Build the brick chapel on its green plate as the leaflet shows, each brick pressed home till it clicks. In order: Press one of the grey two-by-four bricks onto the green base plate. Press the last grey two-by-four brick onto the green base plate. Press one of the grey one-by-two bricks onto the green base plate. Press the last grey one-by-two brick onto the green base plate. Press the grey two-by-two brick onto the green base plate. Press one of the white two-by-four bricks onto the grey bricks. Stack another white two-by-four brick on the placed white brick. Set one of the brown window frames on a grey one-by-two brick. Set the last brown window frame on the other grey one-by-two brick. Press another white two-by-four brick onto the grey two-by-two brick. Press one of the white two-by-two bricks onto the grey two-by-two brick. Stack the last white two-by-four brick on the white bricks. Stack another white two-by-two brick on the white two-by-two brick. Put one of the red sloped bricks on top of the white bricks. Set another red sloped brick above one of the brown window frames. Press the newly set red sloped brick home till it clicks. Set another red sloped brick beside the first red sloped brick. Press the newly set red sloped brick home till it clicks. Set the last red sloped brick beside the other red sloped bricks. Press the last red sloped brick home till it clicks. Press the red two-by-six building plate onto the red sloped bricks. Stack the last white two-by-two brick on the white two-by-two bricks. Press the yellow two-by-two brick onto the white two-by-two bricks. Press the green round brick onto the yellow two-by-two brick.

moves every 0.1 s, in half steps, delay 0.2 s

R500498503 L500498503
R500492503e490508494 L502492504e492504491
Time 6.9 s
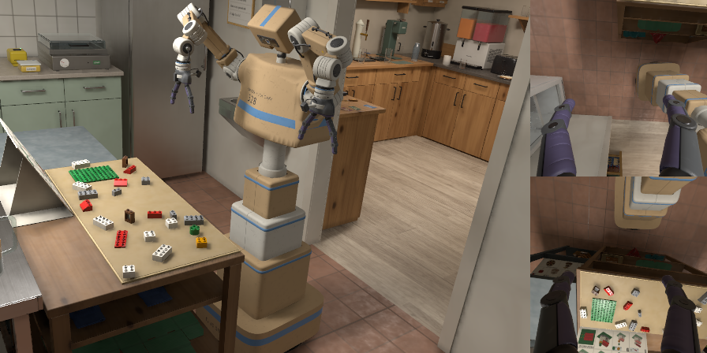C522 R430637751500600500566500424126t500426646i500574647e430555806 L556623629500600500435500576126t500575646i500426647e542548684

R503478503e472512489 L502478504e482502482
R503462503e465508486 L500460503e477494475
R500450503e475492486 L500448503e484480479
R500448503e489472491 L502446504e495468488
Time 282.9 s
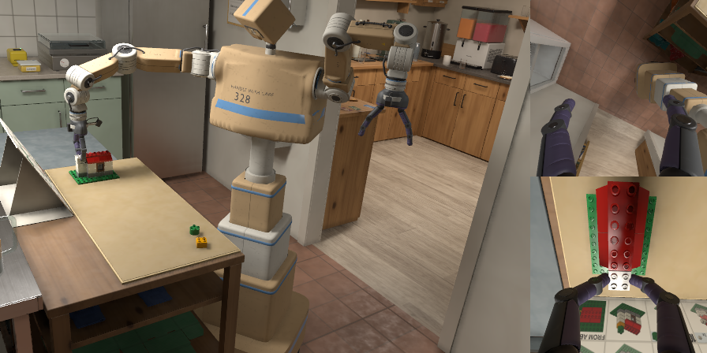C522 R342681700500600500557500418024t500481645i500522645e378591737 L605610616500600500407500537126t500575646i500426647e565540653

hold
R503498499
R505498498
R506498501
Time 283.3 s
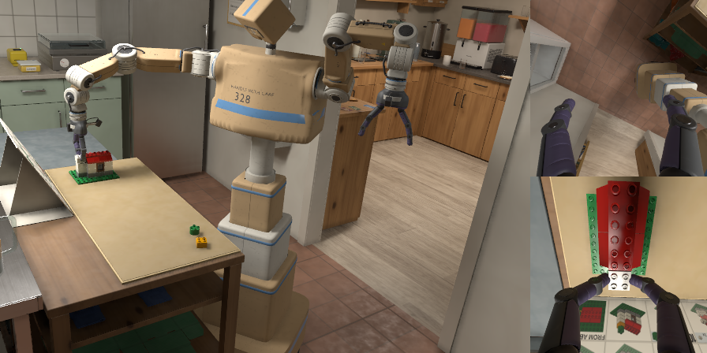C522 R342681700500600500557500418024t500481645i500522645e378591736 L605610617500600500407500537126t500575646i500426647e565540653

R505498503
R504498506
R502498505
R498498504
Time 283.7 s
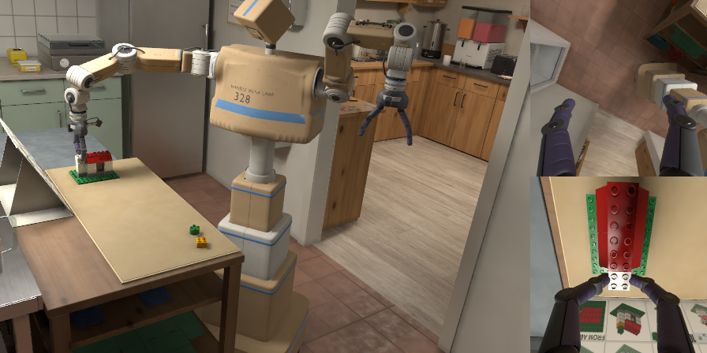C522 R343681700500600500557500417024t500481645i500522645e378591737 L605610616500600500407500537126t500575646i500426647e565540653

R499498502
R502502501
R504504500
R504506502
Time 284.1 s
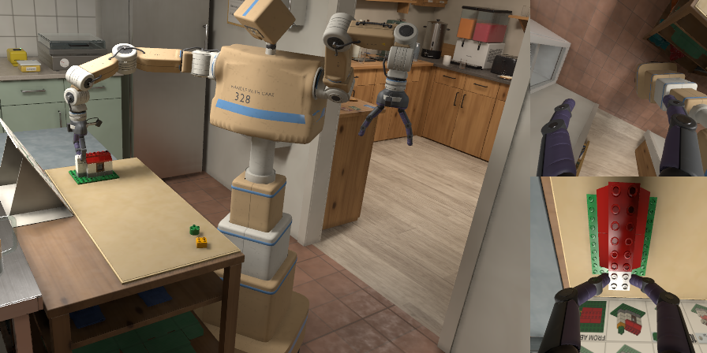C522 R342681700500600500557500418024t500481645i500522645e378592736 L605610616500600500407500537126t500575646i500426647e565540653

R502510501
R501512503
R501512503
hold
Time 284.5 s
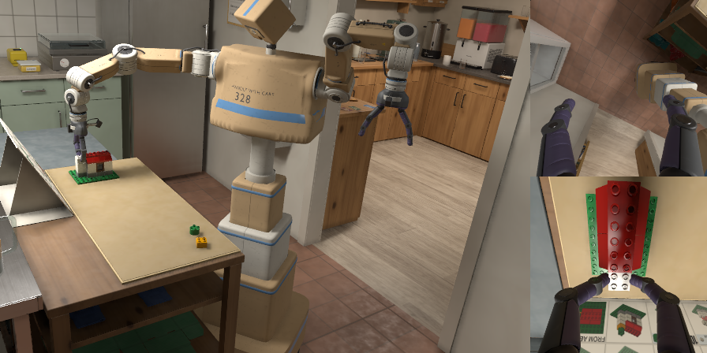C522 R342682700500600500556500417024t500481645i500522645e378592736 L605610616500600500407500537126t500575646i500426647e565540653

R501510503
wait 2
R502506501t500516494i500475491
R504502502t500501500i500499500
R502500501t500498500i500502500
R502496501t500497500i500504500
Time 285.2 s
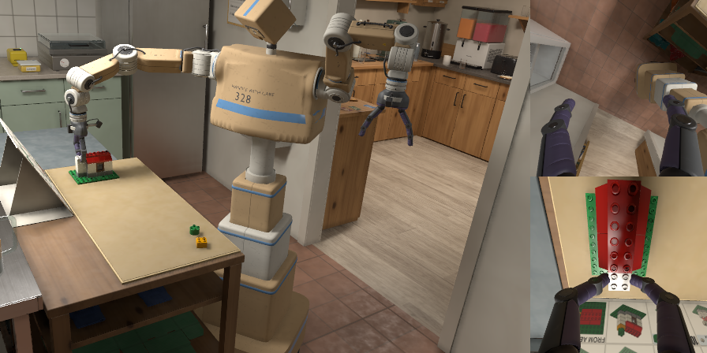C522 R342682700500600500556500417024t500480645i500522645e378592736 L606610616500600500407500537126t500575646i500426647e565540653

R504484502t500489500i500510500
R507466499t500485501i500513501
R522450489500496500500t500488501i500509501
R543446473500488500500t500495501
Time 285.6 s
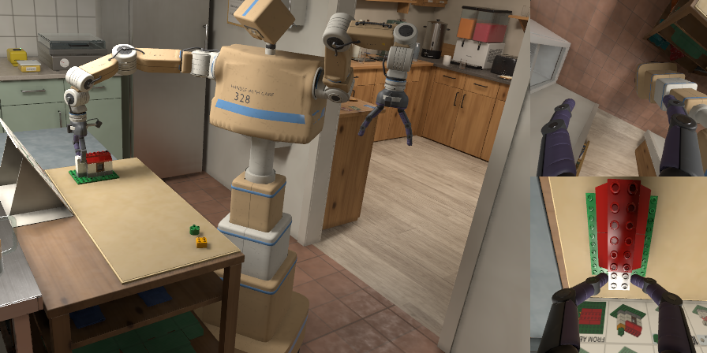C522 R342681700500600500557500418034t500476645i500526646e378592736 L605610616500600500407500537126t500575646i500426647e565540653

R569462454500482500500
R587482441500478500500e507482479
R595498434500474500500
R593504433501470498500e515488449
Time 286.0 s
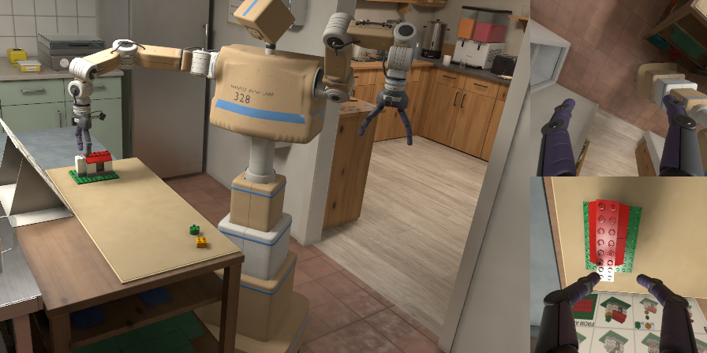C522 R350672695500600500562500422054t500464646i500535646e377587738 L605610617500600500407500537126t500575646i500426647e565540653

R595508434501468498500e520490440
R595508434500466500500
R597510433498466499500
R595510434499466497500
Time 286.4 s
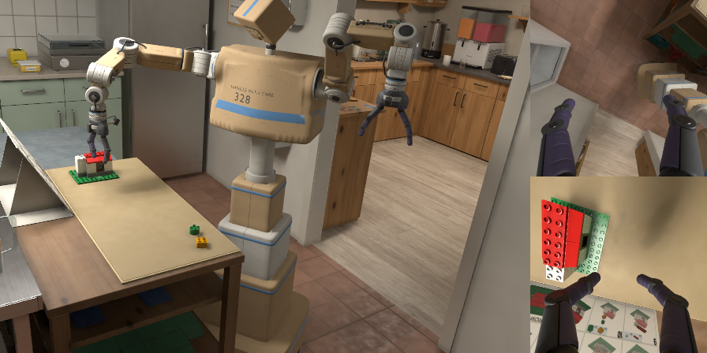C522 R368674681499600500577501436053t500465646i500535646e380584729 L605610616500600500407500537126t500575646i500426647e565540653

R593508433499464497500
R592508435498464499500
R594508436500464500500
R595510434500466500500e564504420
